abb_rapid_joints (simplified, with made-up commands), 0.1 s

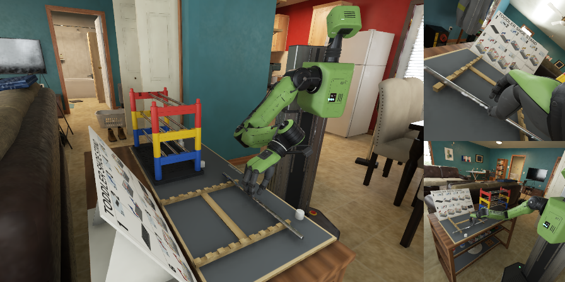R joints 8 45 112 -103 71, 456 -477 55, 6 -17 -98, 33 -93 18, 18, tips 15 30 124, 24 63 126, 6 64 125, -10 40 66. Torso joints 587. Base. Camera 1027 -725 441, -92 17 -34, 17 99 3
MoveAbsJ [7.9,44.5,112.1,-103.5,70.8], v10, fine, tool0;
g_MoveTo 18.3;
Set_thumb [15.2,30.2,124.4];
Set_index [23.5,63.4,125.6];
Set_middle [6.3,63.5,125.1];
Set_ring [-10.0,40.4,66.0];
Set_torso [587.3];
Set_base [0.0,0.0,0.0];

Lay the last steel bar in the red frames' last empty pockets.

MoveAbsJ [7.4,43.5,110.6,-102.2,70.9], v100, fine, tool0;
g_MoveTo 18.0;
Set_thumb [15.3,30.2,123.9];
Set_index [23.7,62.9,125.9];
Set_middle [6.3,63.8,125.1];
Set_ring [-10.0,40.6,65.8];
Set_base [-0.1,0.0,0.0];
